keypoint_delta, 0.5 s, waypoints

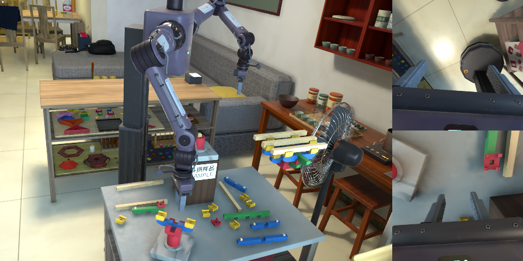R 16 773 1048, 0 100 1, -31 -1 95, 44. L 305 564 1886, 0 100 0, -14 0 -99, 110. Base. Camera 854, 4 41 91, 99 -10 0

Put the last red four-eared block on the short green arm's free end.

R643525501513499502490500492 L500500501 B500500500
